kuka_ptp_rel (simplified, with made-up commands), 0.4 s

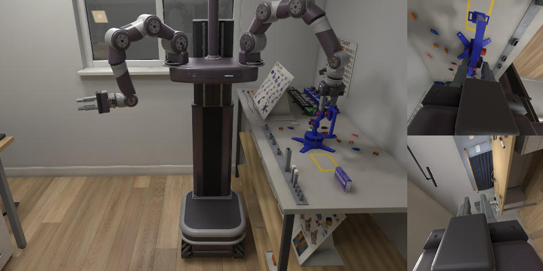R joints 51 58 37 99 18 -103 99, 303 -602 250, 35 -94 0, 8 3 -100, 26. L joints 45 29 39 74 -11 47 -35, 322 491 238, -20 0 -98, 3 -100 0, 34. Torso joints 860. Base. Camera 1657 -36 725, -91 -1 -42, -1 100 -1

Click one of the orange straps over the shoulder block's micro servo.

R: PTP_REL {A1 0.07, A2 0.01, A3 0.00, A4 -0.01, A5 -0.08, A6 0.00, A7 0.00}
L: PTP_REL {A1 0.15, A2 -3.55, A3 -0.85, A4 1.92, A5 2.16, A6 2.18, A7 0.46}
